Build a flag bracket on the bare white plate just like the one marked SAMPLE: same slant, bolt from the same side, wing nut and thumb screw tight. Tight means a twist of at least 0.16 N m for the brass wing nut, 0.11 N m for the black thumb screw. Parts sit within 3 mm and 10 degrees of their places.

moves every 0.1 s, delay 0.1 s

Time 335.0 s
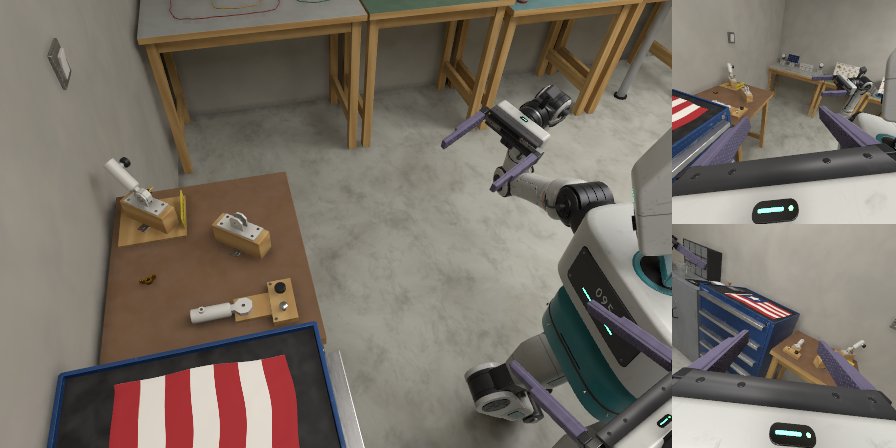C548 R569662438422516439437482576128e624724496 L577648334457526587581469550128e605703256

hold
R500498500 L500498500
R500494500e500494500 L500494500e500494500
R500488500e500489499 L500489500e500488500
R500483500e500483499 L500483500e501483500
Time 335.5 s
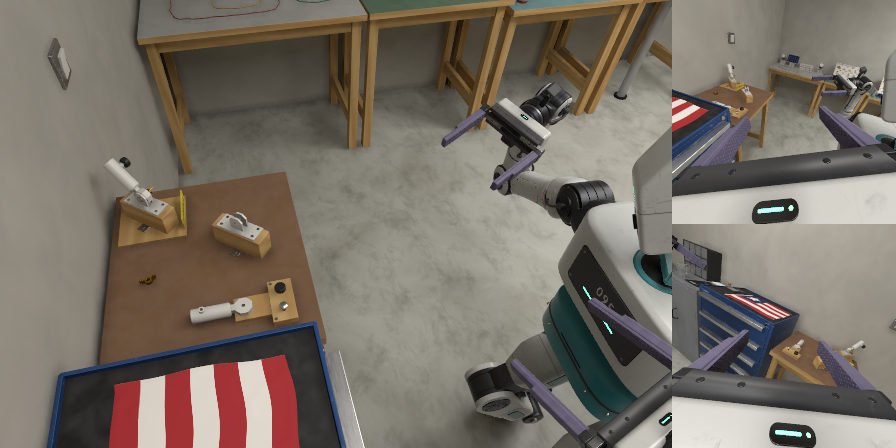C548 R569659438422516439437482576128e624723496 L577646334457526587581469550128e605702256

R500479500e500478501 L500478500e500478500
R500474500e499473504 L500473500e498473500
R500476500e499475503 L500476500e499476500
R500479500e500479501 L500480500e500480500
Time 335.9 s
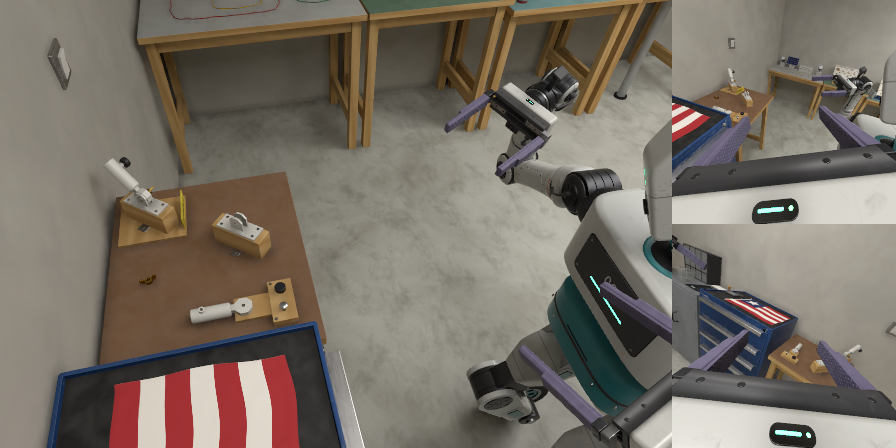C548 R569649438422516439437482576128e624713497 L577636334457526586581469550128e605693255

R500480500e500481500 L500481500e500481500
R500481500e500482499 L500481500e500481500
R500481500e500481499 L500480500e500480500
R500480500e500480500 L500479500e500479500
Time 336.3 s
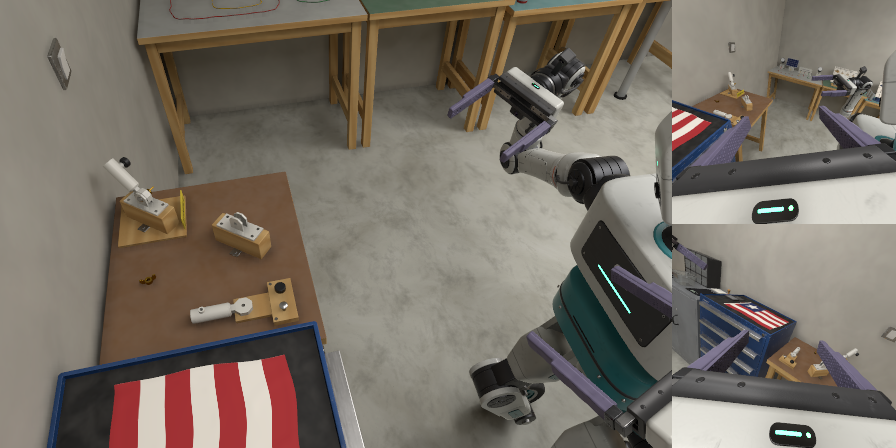C548 R569641438422516439437482576128e623704497 L577628334457526586581469550128e605684255

R500480500e500480500 L500480500e500481500
R500480500e500481500 L500481500e500481500
R500480500e500480500 L500481500e500481500
R500480500e500481500 L500480500e500480500
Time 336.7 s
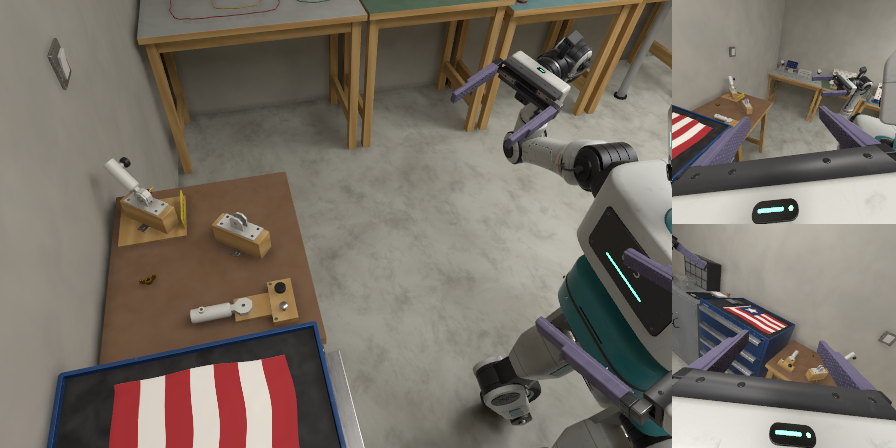C548 R569632438422516439437482576128e623696497 L577619334457526586581469550128e605675255

R500481500e500482499 L500481500e500481500
R500482500e500482499 L500481500e501481500
R500481500e500481499 L500481500e500481500
R500480500e500480500 L500480500e500480500
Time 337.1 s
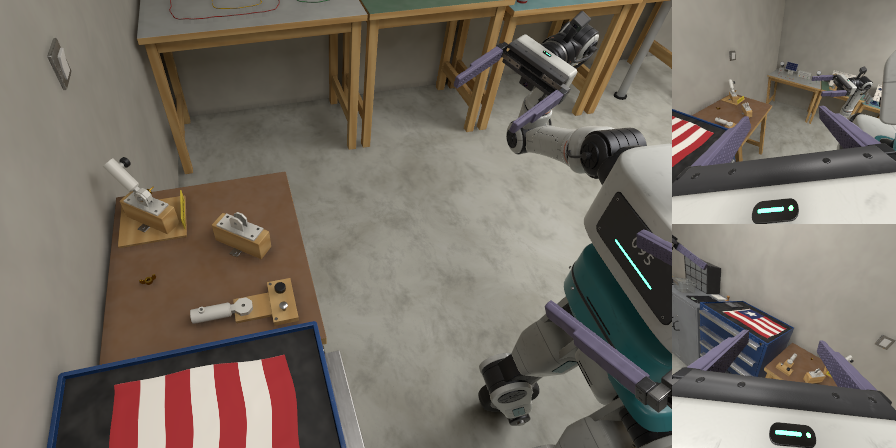C548 R569624438422516439437482576128e623687497 L577610334457526587581469550128e605666255

R500482500e501482499 L500482500e501482500
R500487500e502488495 L500487500e502487500
R500493500e501494496 L500493500
hold
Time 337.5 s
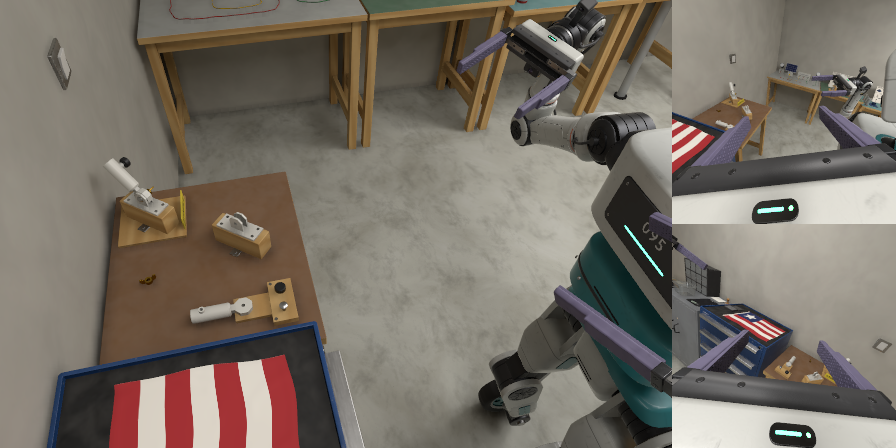C548 R569617438422516439437482576128e624680496 L577604334457526586581469550128e605659255

hold
hold
hold
hold
B501500497
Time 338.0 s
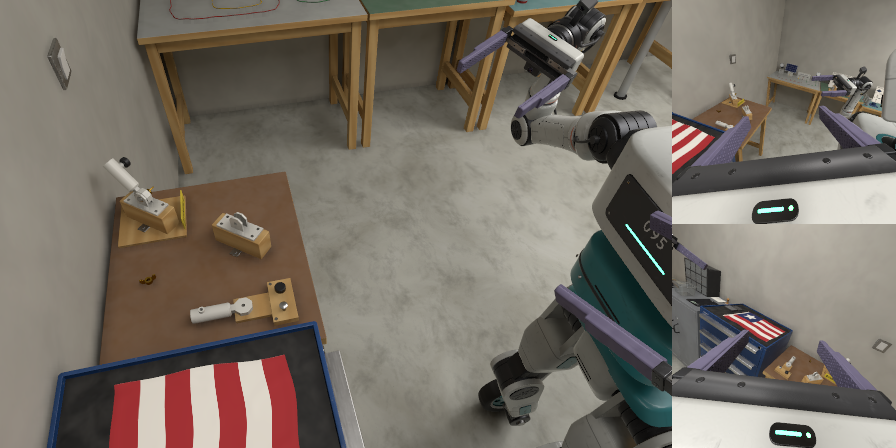C548 R569617438422516439437482576128e624679496 L577603334457526587581469550128e605658256

B504500489
B508500476
B512500464
R500500501 L499500501 B516499453
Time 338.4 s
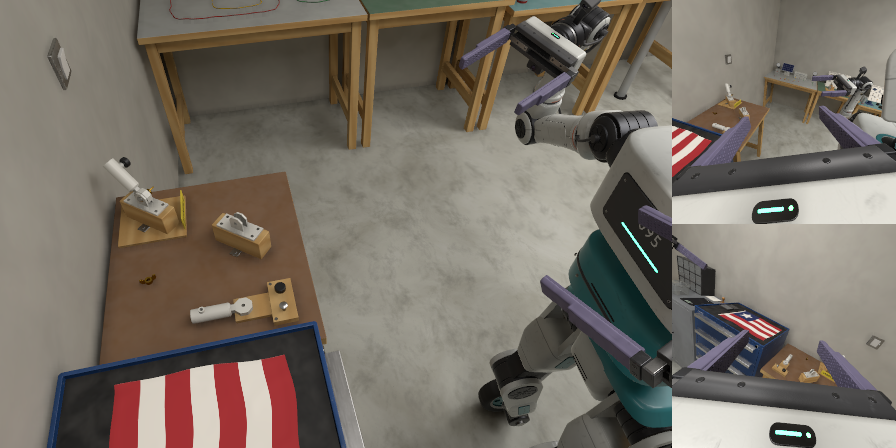C548 R570617442419516443441482579128e626679497 L573603337461526589583469546128e600658257

B520499443
B523499435
L499500501 B524498429
B525498425
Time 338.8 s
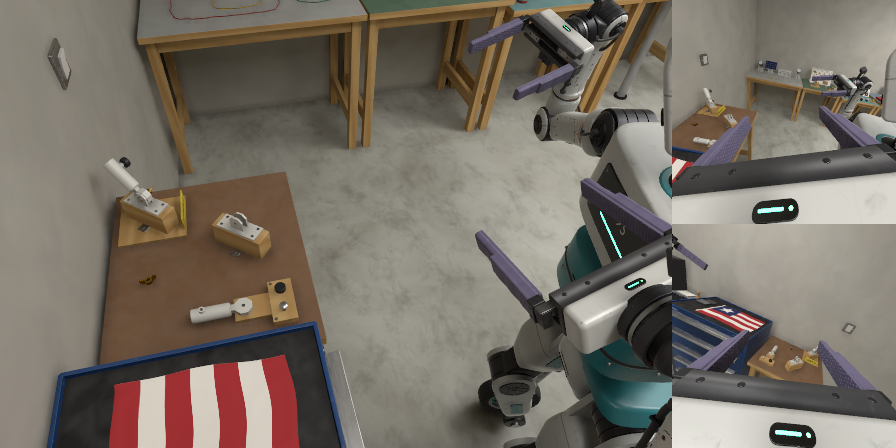C548 R575617456410516458456482588128e639679499 L558603353478526594590469530128e573658268

B526498424
R500500501 B526498424
B525498427
B523499432
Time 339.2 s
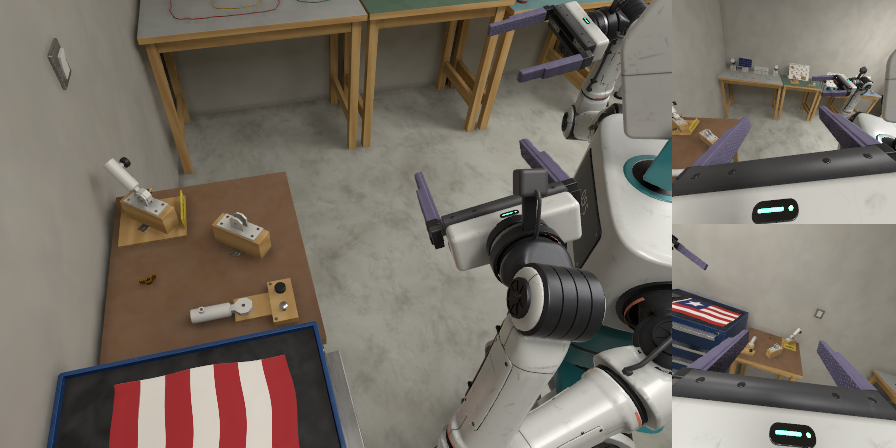C548 R585617472403516480477482596128e657679500 L545603376500526597595468508128e540658289

B520499439
B518499447
R500500499 B515499457
B511500468
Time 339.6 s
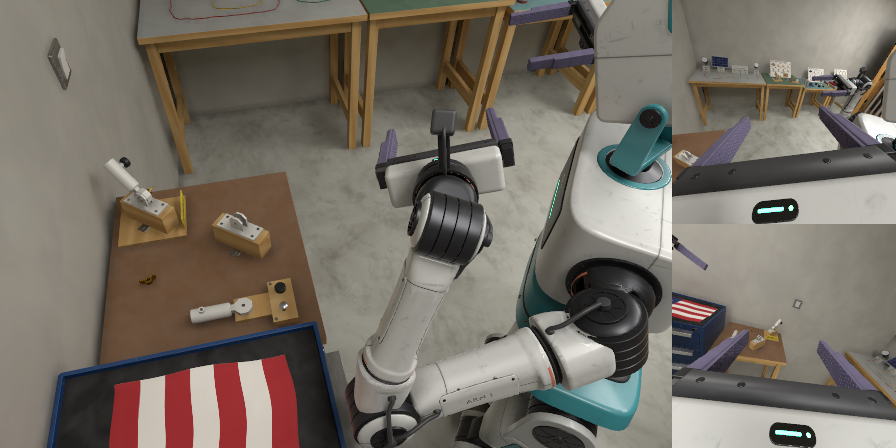C548 R595617483401516497495482598128e671679497 L538603395517526595595469492128e517658312

B506500480
L501500498 B503500492
R500500499 B507500500
R499500500 L500500499 B517500502
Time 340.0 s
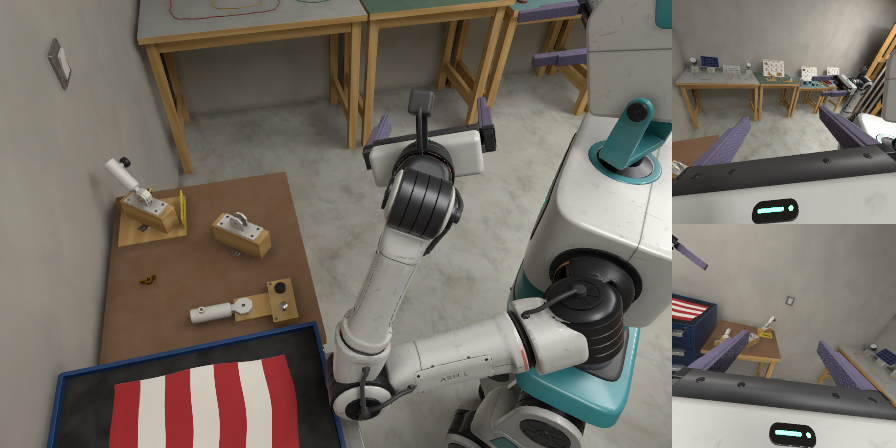C548 R598617485401516502499482598128e676680495 L537603400522526594594469487128e510658322

B529500501
B541500501
B550500501
B557500501
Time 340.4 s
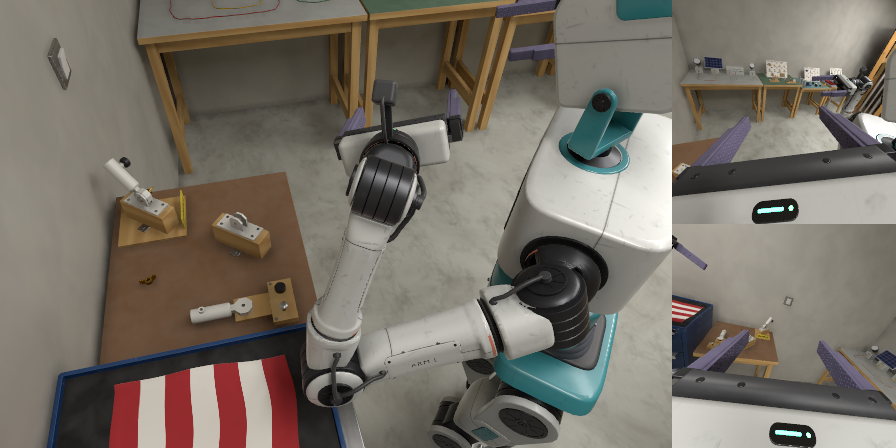C548 R585617492401516502499482598128e666679501 L525603407521526594594469488128e500658326

B561500501
B564500502
B565500502
B564500502
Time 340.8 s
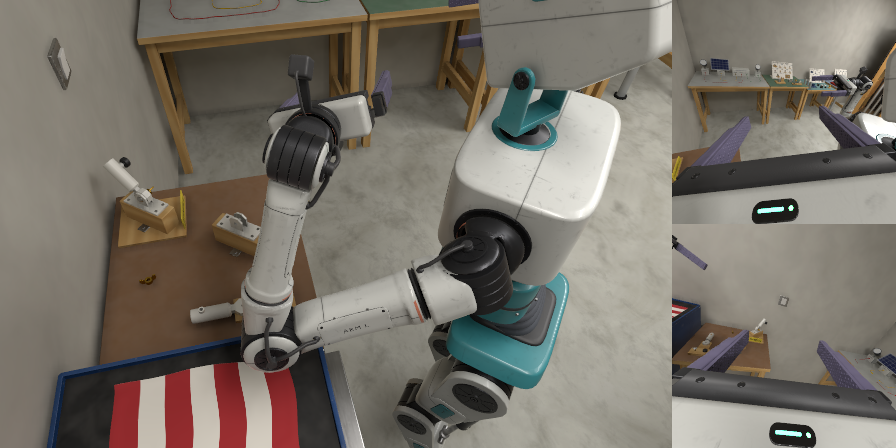C548 R561617506401516501499482598128e643679514 L501603420521526594594469488128e478658339

B560500502
B555500502
B547500501
B537500501
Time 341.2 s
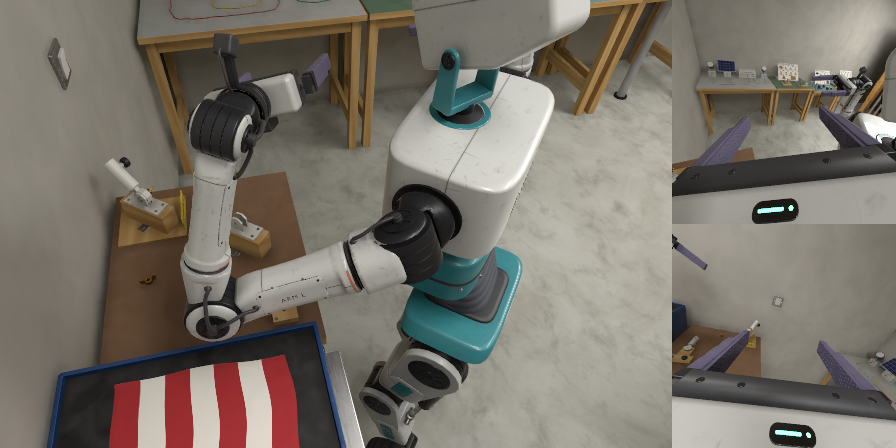C548 R538617518401516501498482598128e619679528 L479604432520526594594468488128e455658351

B526500501
B515500500
B505500501
B500500508
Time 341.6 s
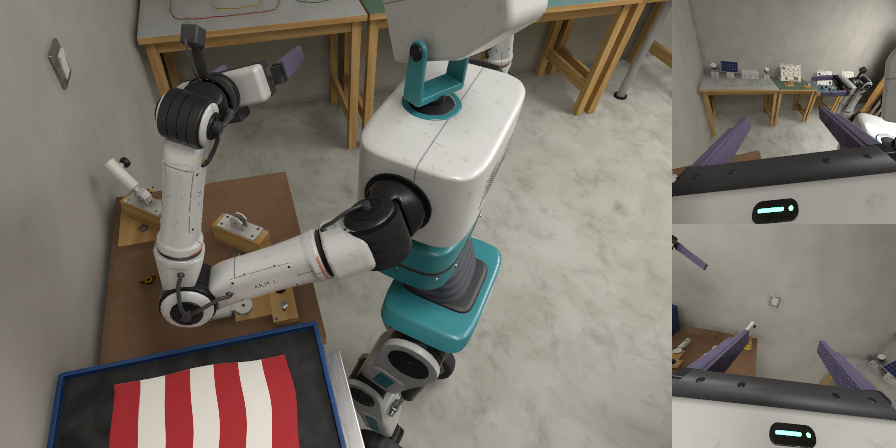C548 R529617523401516501498482598128e608679534 L470604437520526594594468488128e444658357

B499500518
B500500529
R498500500 B501500539
L499500499 B501500549
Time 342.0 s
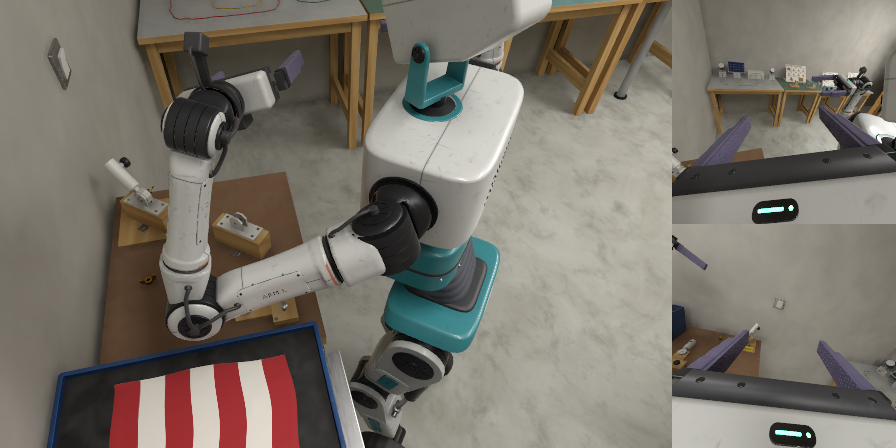C548 R523617521401516494491482598128e602679536 L469603431514526596595469495128e447658352

R499500499 B501500557
B500500564
B500500570
B500500574
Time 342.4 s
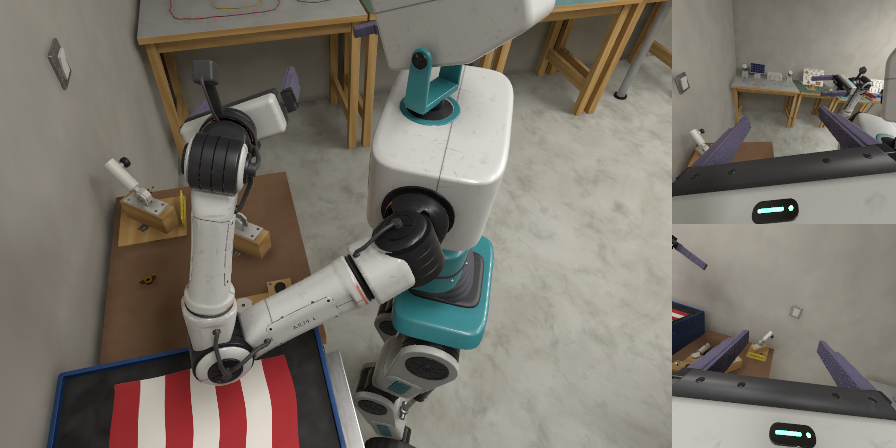C548 R504617513404516477474482595128e582679542 L468603415497526597594469512128e460658334

B500500577
B500500579
B500500580
B500500578
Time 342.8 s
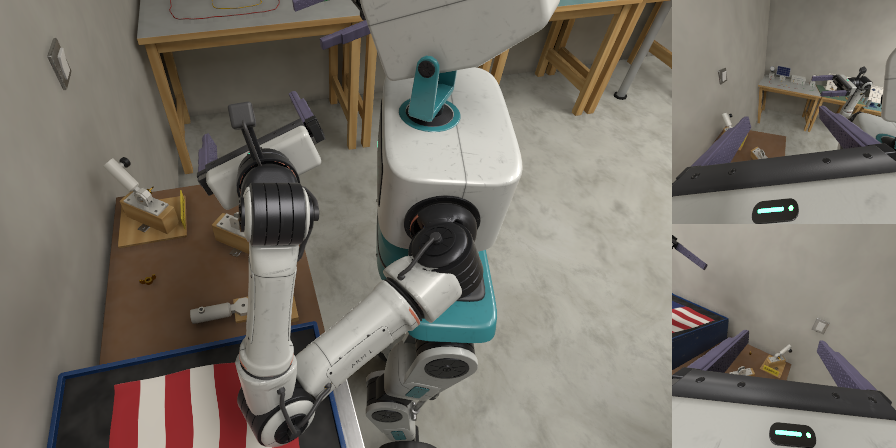C548 R483617497412516455452482586128e552679544 L471603394474526593589469534128e482658314

R500500500 B500500574
B500500570
B500500565
B500500558
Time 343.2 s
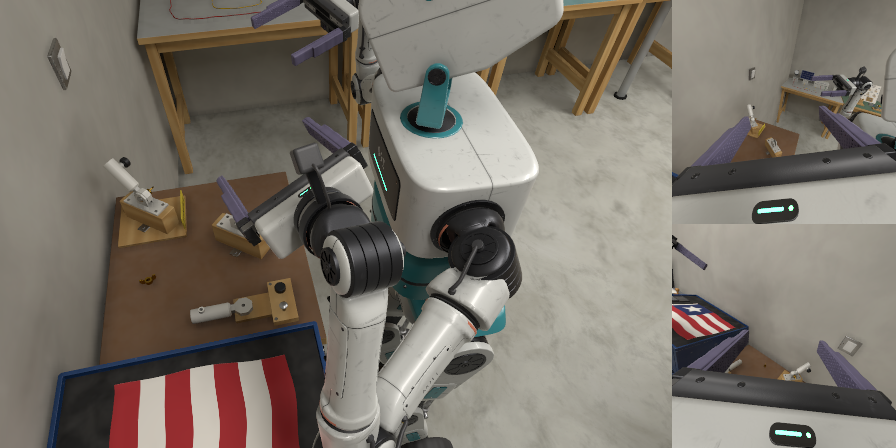C548 R468617479424516436435482573128e524679540 L479603375454526585579469552128e507658299

B500500549
B500500540
R501500501 B500500530
B500500519
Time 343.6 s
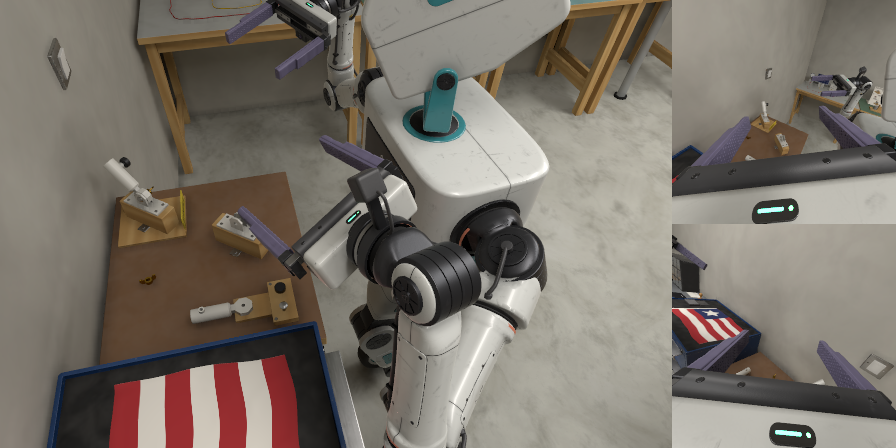C548 R460617466434516426425482563128e505679533 L486603364443526578571469563128e526658293

R500500501 B500500509
R500500501 L499500501
R500500501
hold
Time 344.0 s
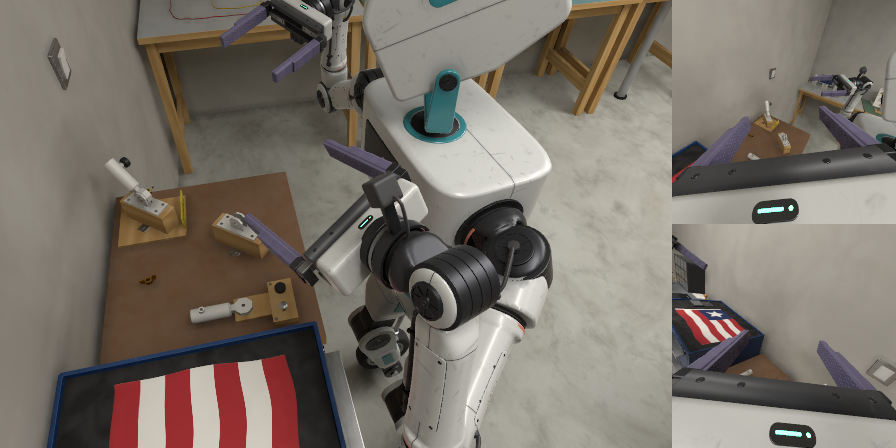C548 R459617463436516425423482562128e501679531 L487603363441526576569469565128e531658292

hold
R501503498500498500460 L500502500498500500460
R502506495500495499460 L499505501495501500460
R503510492500492498460 L497509503491502500460
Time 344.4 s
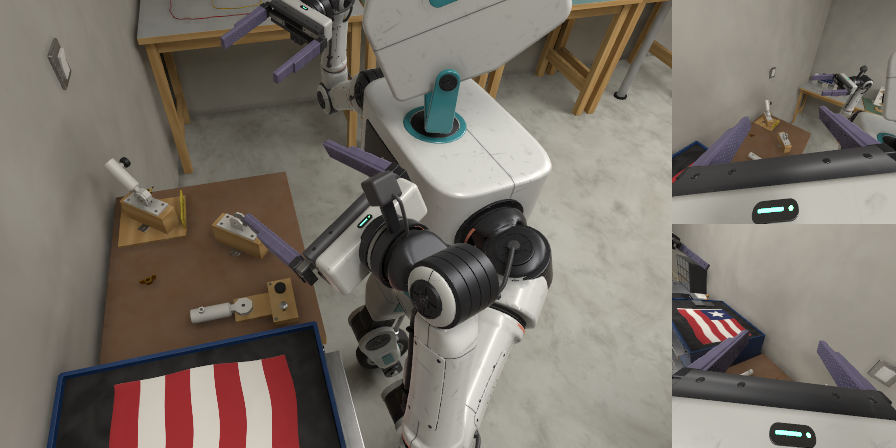C548 R459618463438516423422482560128e501680530 L487604363441528576570470565128e531658292

R504515488501488498500 L495513506488503500460
R505519486502485498500 L492517508485503500460
R506520485503483498460 L490520511482504501466
R507521485505483498460 L489523514481505501500
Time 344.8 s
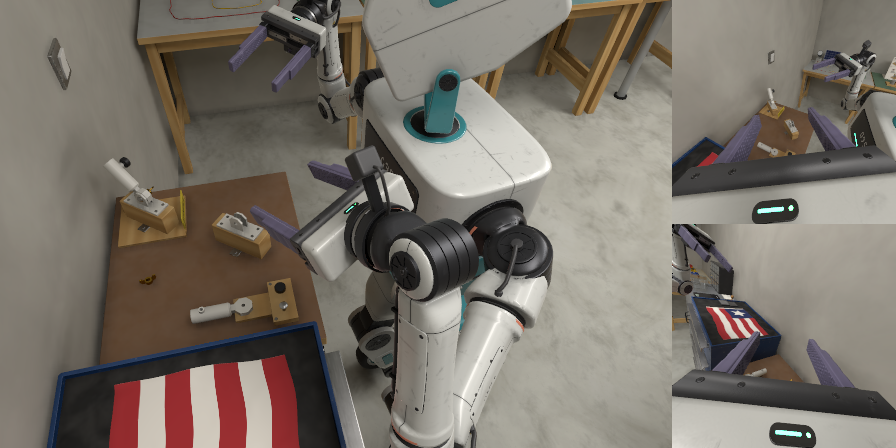C548 R461624458454519413412483544078e502685527 L484610366444542572573483567084e528653292

R507521485506484498476 L488524516481505501500e489482504
R507522485507484498500 L486525517481505501500e491480503
R508524484509484498500 L485526518482505502500
R507525483510485499500 L485527520482506502500
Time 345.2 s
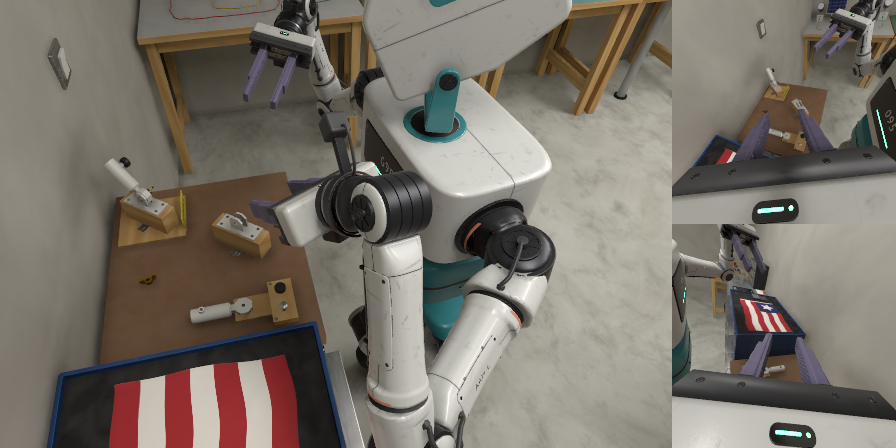C548 R464634451477529407403483518044e502686526 L479621373449561561578504562054e523645294

R507527481510486500500 L484527522482507502500e483484512
R506529480511487501500 L484527521482507502500e487481509
R506531479512487501500 L484527519483507502500
R505533478513488501500 L484527519483508503500
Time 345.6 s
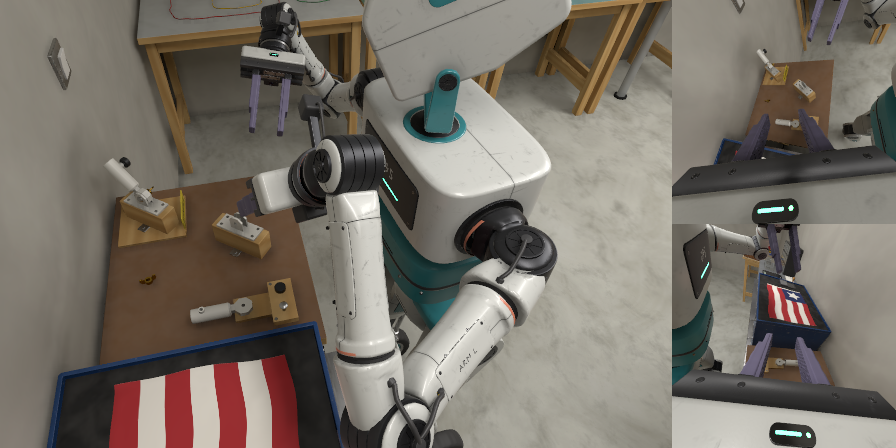C548 R467646442497544410402482494044e499681529 L472633382452574547584522550054e516638299

R504535478513489502500e490473512 L484528518483509503500
R504536477513489503500 L486528515484510503500e486493516
R504536477513490504500 L488526512485510503500e492487511
R503531480512492504500 L490521508487508503500e495489506
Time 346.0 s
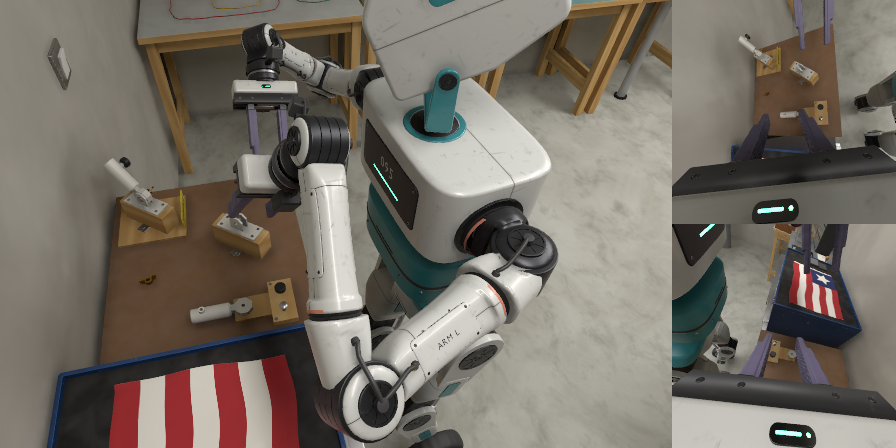C548 R469662432511561421405483473044e495670534 L465645390455583534588536531054e508635307

R502525484509494503500e484464505 L493517505490507502500
R500522487508496503500e480484493 L494515504492507502500
R500525485509495503500e471510479 L494517502491508502500
R501531480511493505500 L494521500488510502500
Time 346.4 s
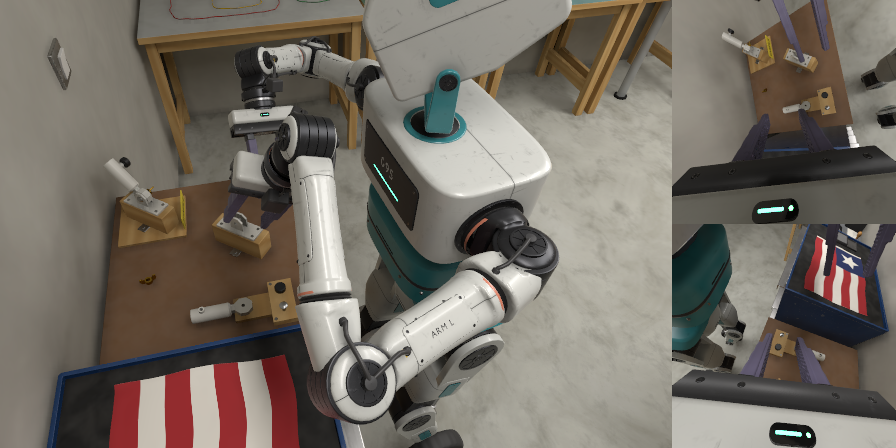C548 R470673425515573433409484462044e487656535 L462653392455586526589542514054e506632310

R501536478514492506500 L494524497486512503500
R501537479515492506500 L496523494486513503500
R500537481515492506500 L498521490487514503500
R500536484515492507500 L500520487487514502500
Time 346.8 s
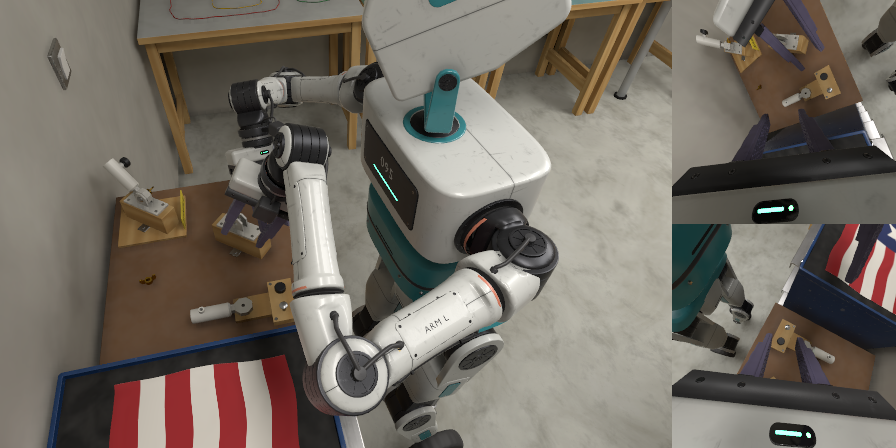C548 R470689416517586451416487448044e470666517 L459663390456588516588546488054e504633312

R500533486514493507500 L501520485487514502500
R500531487514493507500 L502519482488515502500
R499529490515493508500e483498463 L503518481489515501500
R499527492515493508500e482488468 L504517480489515501500
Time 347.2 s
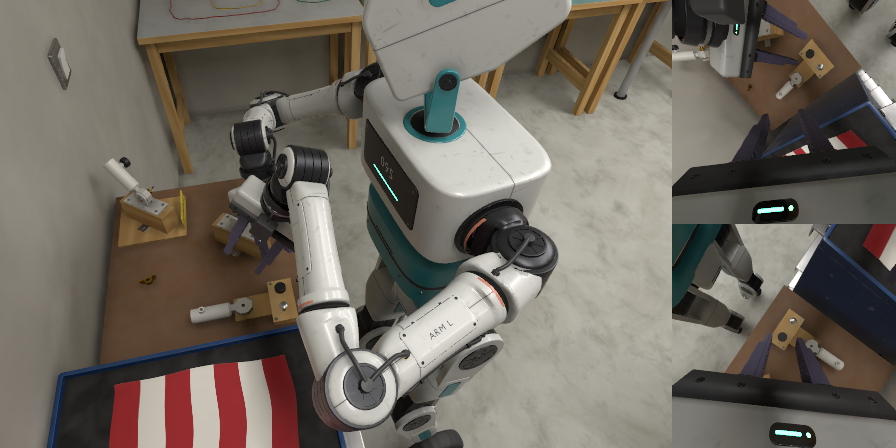C548 R470704410512596474424492436044e461672498 L460672383455589509581544461054e507635309

R498525495513493508500e486488470 L504517481489516501500
R498524497512493507500e489490474 L504516482489516501500
R499526499510494506500e491488481 L503516484489516501500
R499528500507496504500e494490488 L502516486489516500500
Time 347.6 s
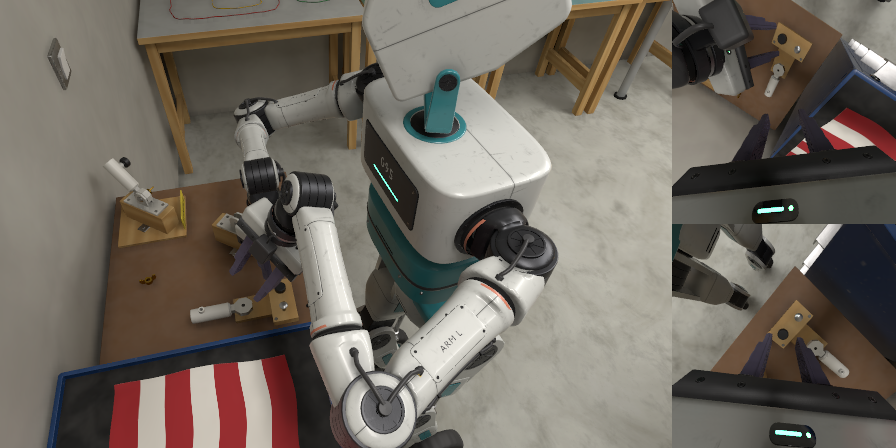C548 R470715408503600494432498427044e455667485 L462679375455589505567537436054e512638303

R500528501504498502500e499500495 L500515489490515500500
R500525501 L499513493491514500500
R500519500 L499510496493511500500
R500511500 L499506498496507500500
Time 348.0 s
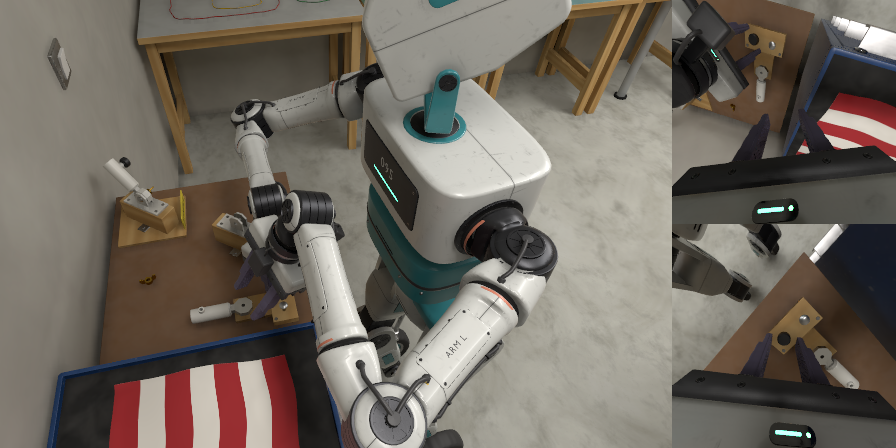C548 R469727408500600500434500425044e454666481 L462685371456590502551526418054e515639300

R500505500 L500503499498503500500
hold
hold
hold
hold
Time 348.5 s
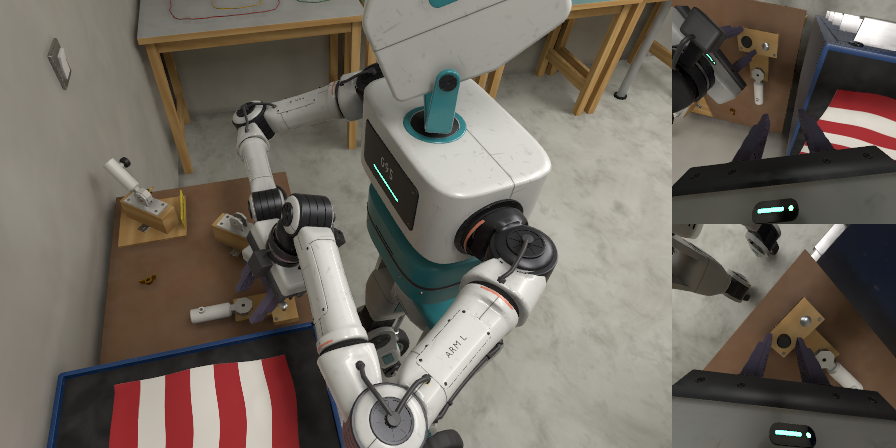C548 R469729408500600500434500425044e454668482 L462686370456590501547524415054e515640300

hold
R500501500500500500460
R501501499500500500460
R501501499500500500460
R500500500500500500465
hold
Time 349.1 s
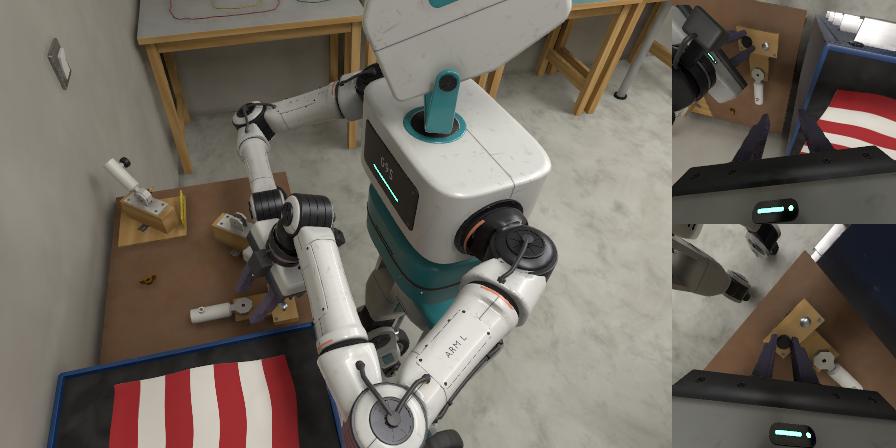C548 R470729408500600500434500425025e454668482 L462686370456590501547524415054e515640300

hold
R500499500
R500497500
R500493500
R500490500
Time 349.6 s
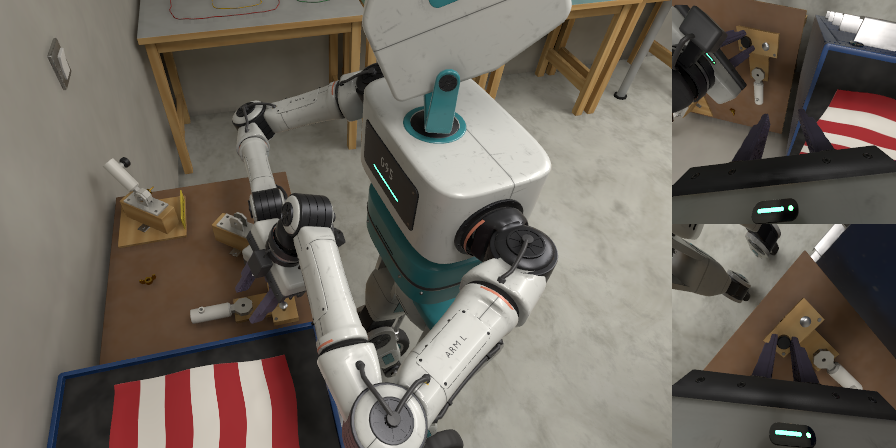C548 R469728408500600500434500425025e454668482 L462686370456590501547524415054e515640300

R498487501500501500500
R493485503500503500500 L500501501
R484485506501505500500 L500504503499501501500
R475487507501507500500 L501509506498502501500
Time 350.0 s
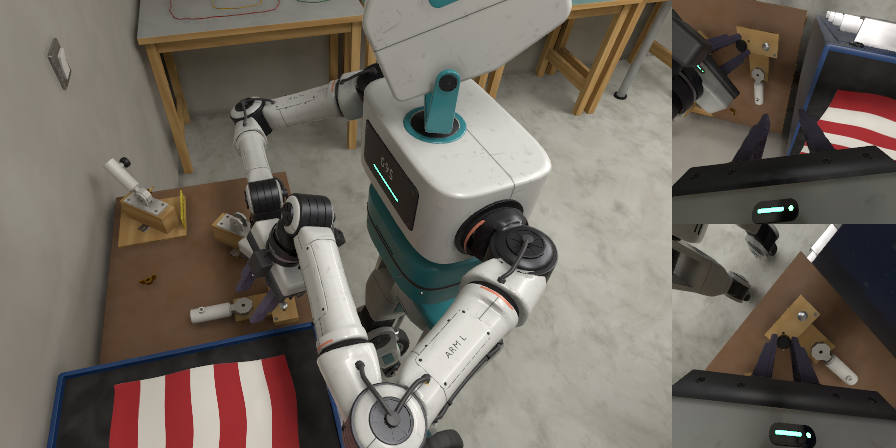C548 R467722409500600499431500427025e453665482 L461687371456590501547524415054e515640300

R464490505500508500500 L503518512496503502500
R455493501500510500500 L504527518494505502500
R451495493500510500500 L503535524493506503500
R451496483500509501500 L501540528492506504500
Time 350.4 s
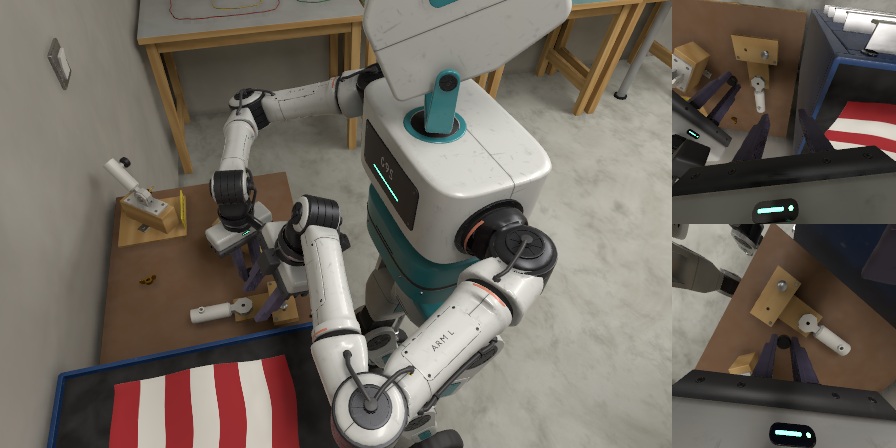C548 R451718411501600500422501437025e452661485 L463696377453588497541519411054e511643304

R456497473500509501500 L495541531491507504500
R461498468500509501500 L487539531491507504500
R470500468499509502500 L479537528492507504500
R479502472499508502500 L474535524493506503500
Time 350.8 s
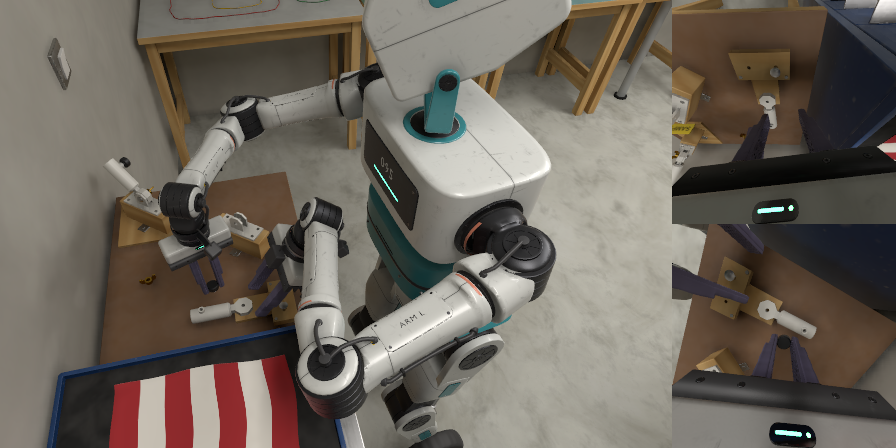C548 R432717399502600501414502449025e450658473 L459714390448585491531509405054e501650319

R488503480499505502500 L474531518494505503500
R494504489500503501500 L478527512495505503500
R498503495 L484521505497504502500
L490515501499502501500
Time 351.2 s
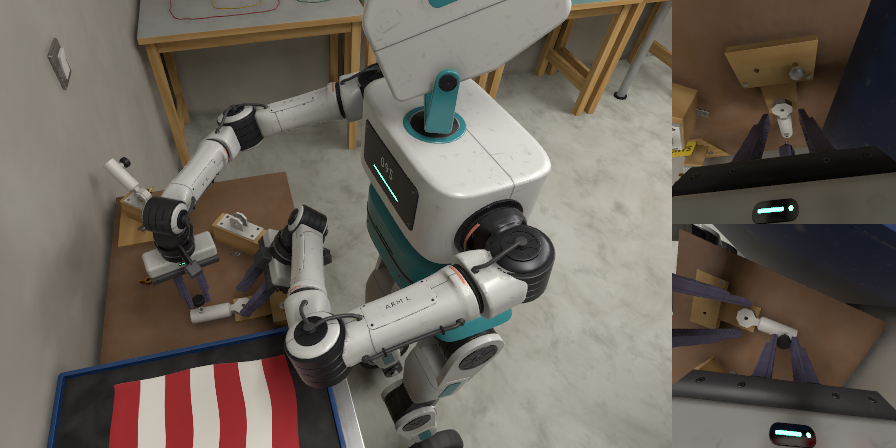C548 R428718392500600500411500455025e450657464 L449727397443581487524501403054e496655332

L495509499
L498505500500500500500
L499503499
R500500500
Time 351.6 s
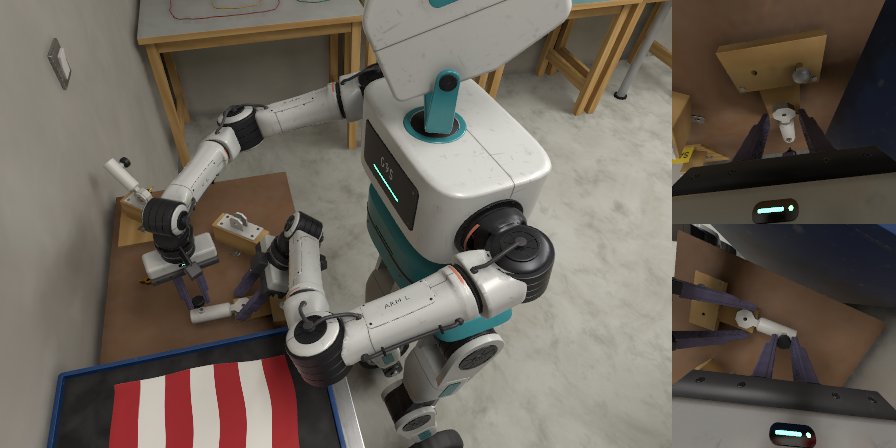C548 R428718392500600500411500455025e450657463 L447730397443581487523500403054e496657334

hold
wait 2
R500501500 L500500499500500500460
R500503500 L500500499500500500460
R500506500 L500500499500500500460
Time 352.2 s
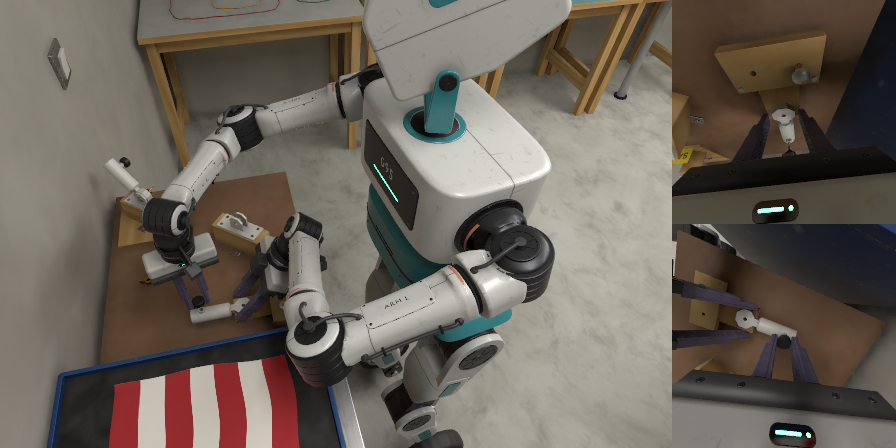C548 R428719392500600500411500455025e450657463 L447731397443581487523500403054e496657333

R500508500
R500508500 L500500500500500500460
R500507500 L500500500500500500490
R500506500 L500500500500500500490
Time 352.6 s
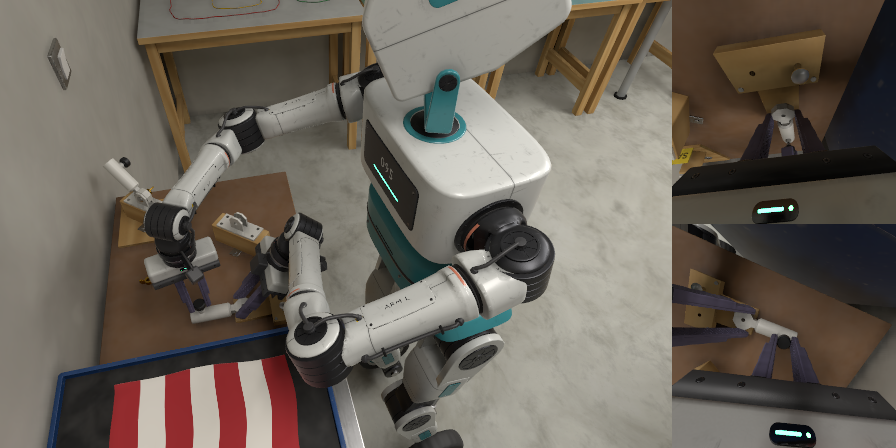C548 R428722392500600500411500455025e450659463 L447731396443581487523500403039e496657333

R500504500500504500500 L500500500500500500490
R500503500500523500500
R500503500500544500500
R500503500500553500500
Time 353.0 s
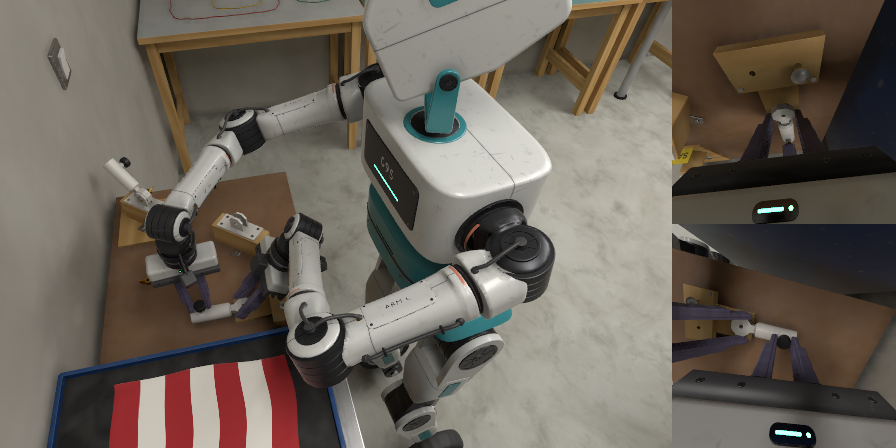C548 R428723392500600500403500477025e451660463 L447731396443581487523501403039e496657333

R500503501500555500500
R500503501500556500500
R501503501500552500500e504512497
R501503500501533500500
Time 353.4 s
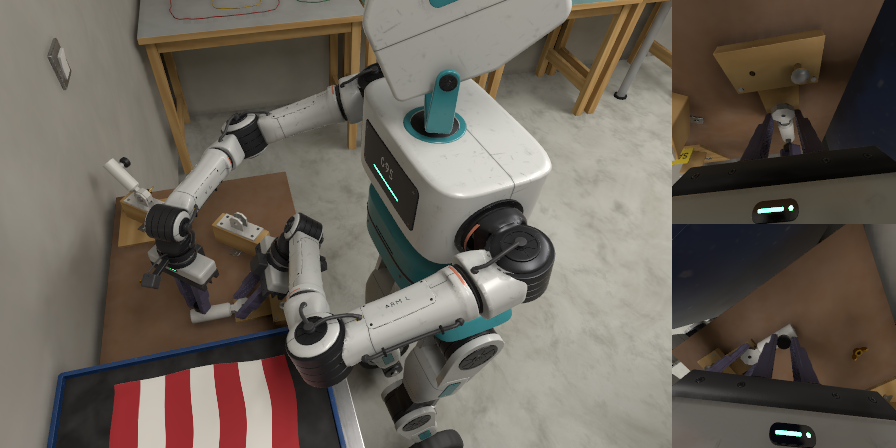C548 R427723392500600500416500555025e452662463 L447731396443581487523500403039e496657333

hold
R501503500500502500500
hold
hold
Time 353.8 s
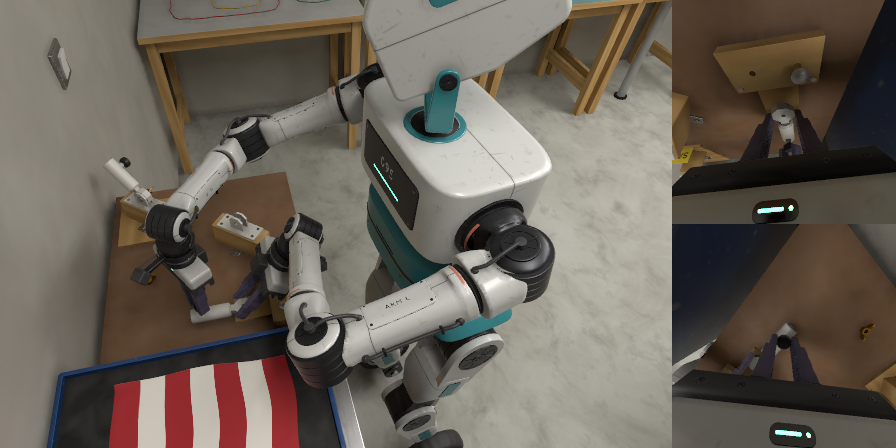C548 R427723392500600500428500570025e452664462 L447731396443581487523501403039e496657333

R501503500500500500515
R501503500500500500512
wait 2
R500501500
hold
